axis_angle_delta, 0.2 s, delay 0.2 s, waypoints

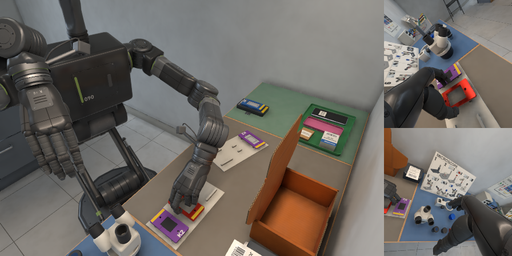R 508 -207 1104, 0 0 -100, 99 -17 0, 96, tips 15 -12 123, 21 106 124, 4 106 125, -13 107 122, -28 104 102. L 596 14 831, 0 0 -100, -18 98 0, 62, tips 15 -8 125, 24 -85 125, 6 -85 125, -10 -40 66, -21 -39 59. Base. Camera 948 -251 1438, -61 51 -61, 65 76 -2

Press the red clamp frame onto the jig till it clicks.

right position: 0.0 0.0 0.0; rotation: -1.00 0.01 -0.03 0.1
left position: -0.2 -0.1 -2.6; rotation: 0.08 0.15 0.98 0.8; gripper: 6.2; thumb: 0.0 0.0 0.0; index: 0.0 0.0 0.0; ring: 0.0 0.0 0.0; little: 0.0 0.0 0.0
base: 0.0 0.0 0.0
